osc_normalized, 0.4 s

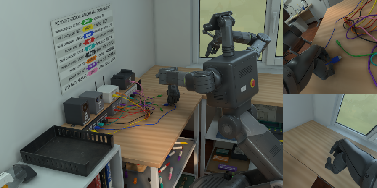R 398 -337 266, 35 21 -91, 52 -85 0, 6, tips 18 32 107, 18 63 107, 7 44 74, -10 40 66, -21 39 59. L 470 -18 2, 11 13 -99, 77 -64 0, 7, tips 18 -31 106, 18 -63 108, 6 -43 74, -10 -40 66, -21 -39 59. Base. Camera -786 1531 907, 65 -66 -38, -73 -68 -6

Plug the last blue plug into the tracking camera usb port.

[0.000, 0.000, 0.000, 0.000, 0.000, 0.000, 0.87, 0.000, 0.000, 0.000, 0.000, 0.000, 0.000, 0.000, 0.000, 0.000, 0.000, 0.000, 0.000, 0.000, 0.000, 0.000, 0.007, 0.003, -0.036, 0.000, 0.000, 0.000, 0.90, 0.001, -0.013, 0.002, 0.006, 0.016, 0.000, 0.000, 0.000, 0.000, 0.000, 0.000, 0.000, 0.000, 0.000, 0.000, 0.000, 0.000, 0.000]
